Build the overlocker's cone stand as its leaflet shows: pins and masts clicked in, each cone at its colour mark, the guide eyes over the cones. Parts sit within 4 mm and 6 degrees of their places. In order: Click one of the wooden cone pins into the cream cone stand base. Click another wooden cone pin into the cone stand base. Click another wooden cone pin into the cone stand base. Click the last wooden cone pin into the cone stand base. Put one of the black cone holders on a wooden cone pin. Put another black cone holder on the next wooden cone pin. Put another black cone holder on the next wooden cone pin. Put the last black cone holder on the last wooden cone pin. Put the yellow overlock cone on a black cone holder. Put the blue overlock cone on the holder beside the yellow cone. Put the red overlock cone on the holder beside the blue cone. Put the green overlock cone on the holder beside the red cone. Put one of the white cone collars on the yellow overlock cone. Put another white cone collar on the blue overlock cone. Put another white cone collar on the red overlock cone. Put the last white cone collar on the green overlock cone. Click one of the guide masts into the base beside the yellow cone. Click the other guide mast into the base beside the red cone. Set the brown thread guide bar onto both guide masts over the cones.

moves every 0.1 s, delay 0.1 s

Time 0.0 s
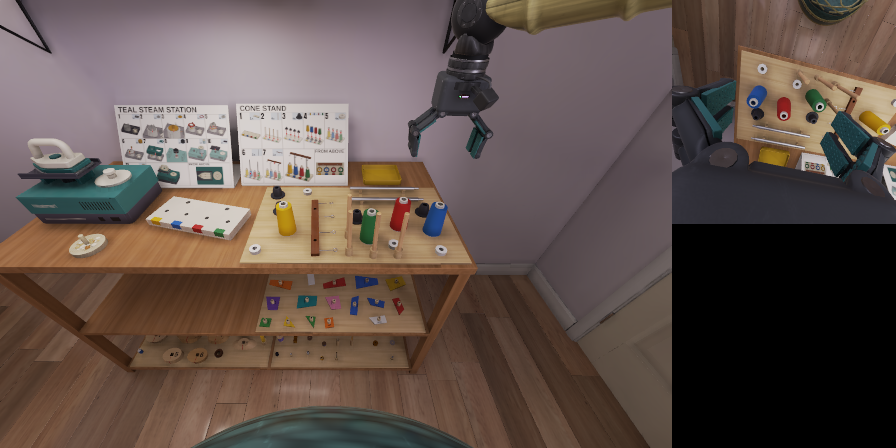C541 R555560379501600501400501505112e629481285

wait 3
Re501496501
Re501493502
R499501500e501492503
Re501492504
Re501490504
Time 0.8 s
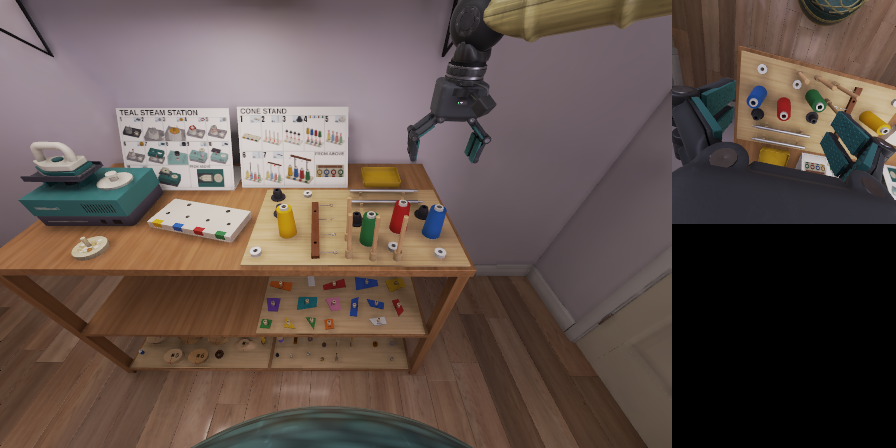C541 R555563379501600501400501505112e629482286

Re501488504
Re502487504
Re502486505
Re501485506
Re501484506
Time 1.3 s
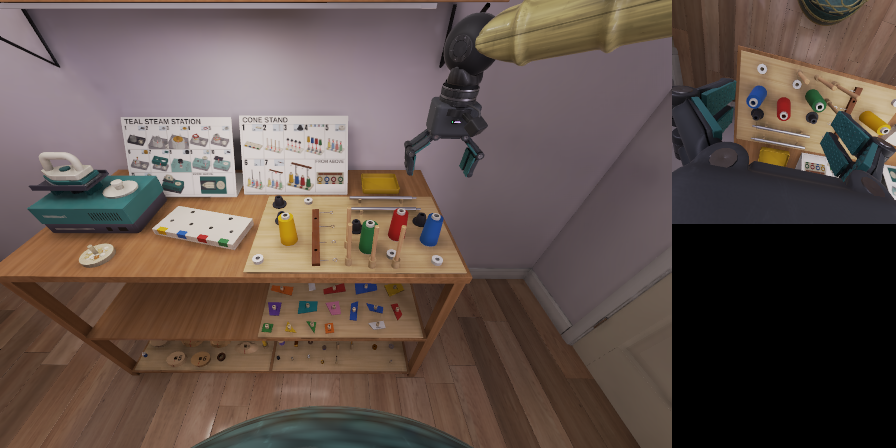C541 R555572379501600501400501505112e629484288

Re501484506
R500500499e501484506
Re501484506
Re500485507
Re500485507
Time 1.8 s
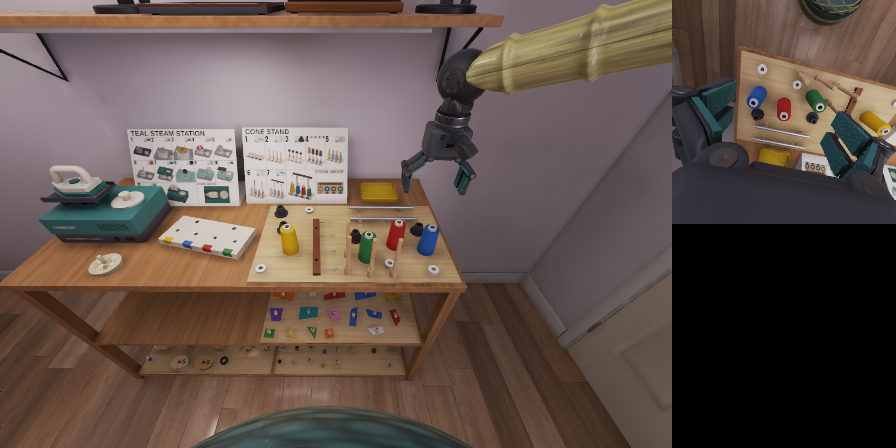C541 R555583379501600501400501505112e630487292

Re500485507
Re500485507
Re500485507
Re499485508
R500499500e499486507
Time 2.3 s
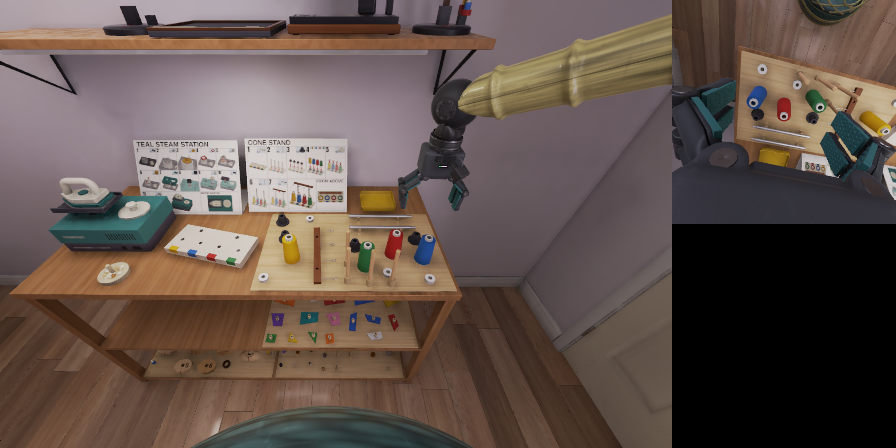C541 R555595379501600500400500505112e629490296

Re499488506
Re500490505
Re500492504
R499498500e500493503
Re500495503
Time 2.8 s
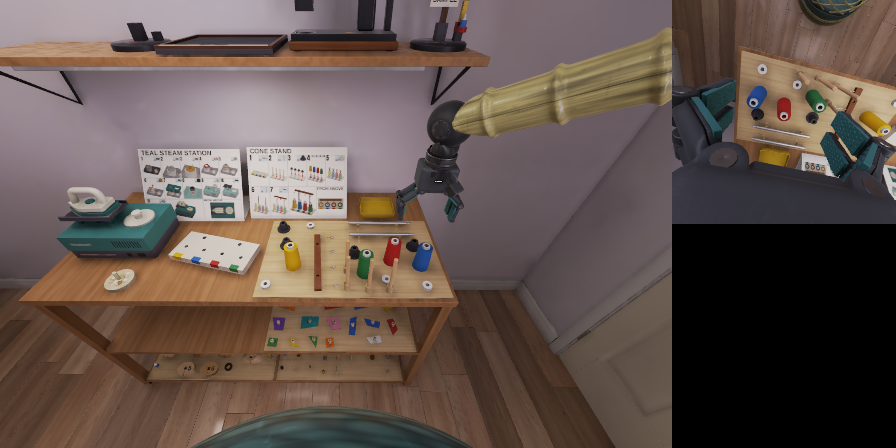C541 R555603379500600501400500505112e629492299

hold
hold
hold
hold
B500500501
B500500506
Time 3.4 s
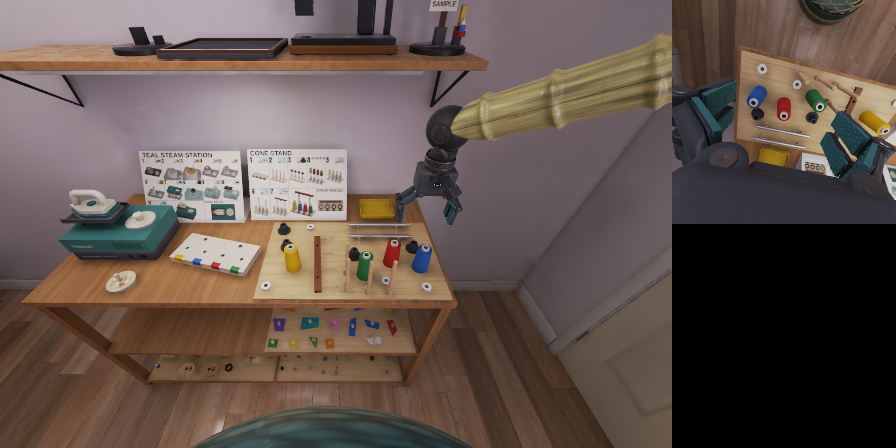C541 R554605379500600501400500505112e629493300

R500500500 B500500514
B500500523
R498500500 B500500531
B500500539
B500500546
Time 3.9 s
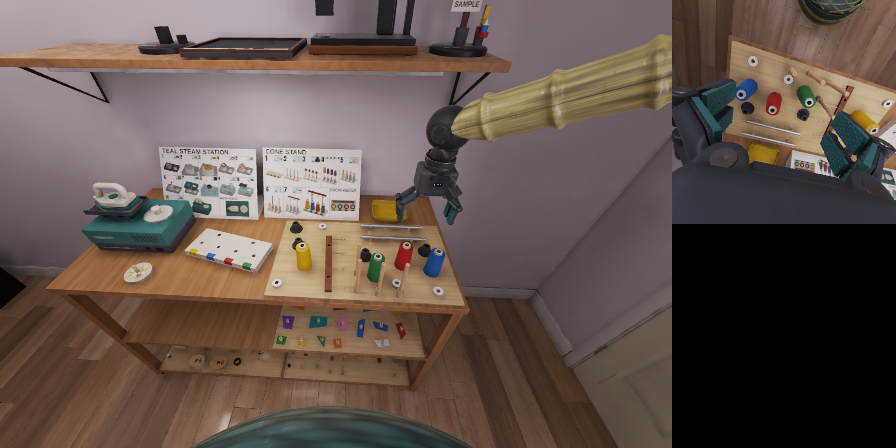C541 R554605379500600501400500505112e629493300

R499499501 B500500553
B500500559
R498500500 B500500564
R498500500 B500500569
B500500574
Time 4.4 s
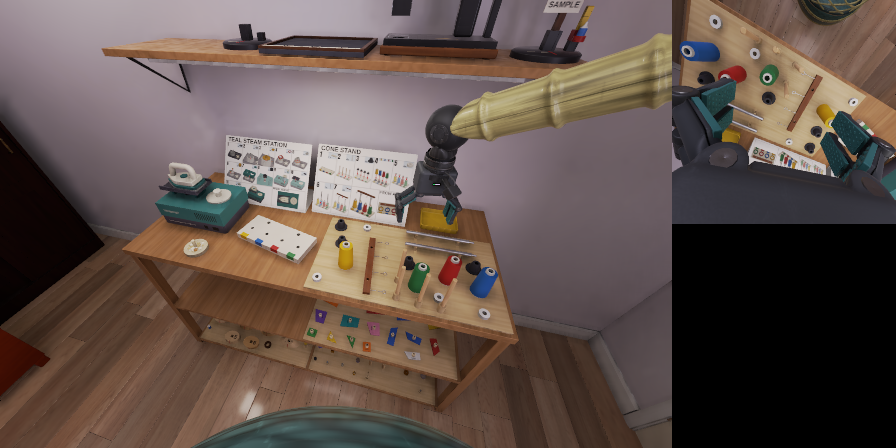C541 R554605379500600501400500505112e629492300

B500500576
B500500579
B500500581
B500500581
B500500580
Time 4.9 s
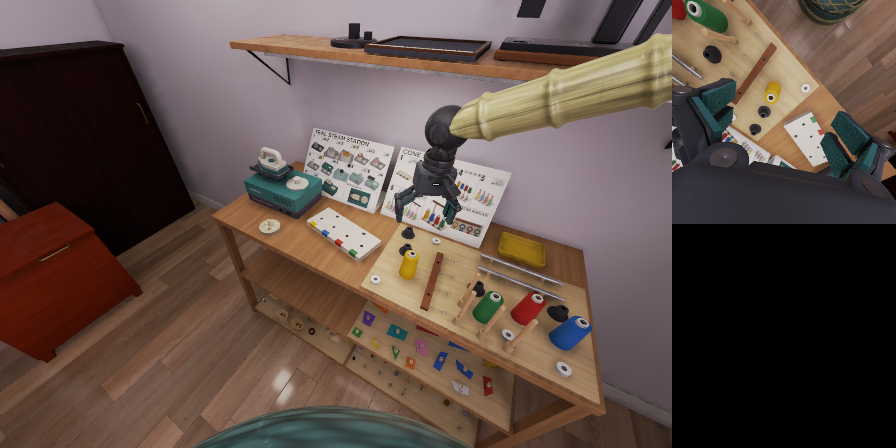C541 R554605379500600500400500505112e628492300

B500500578
B500500577
B500500574
B500500570
B500500565
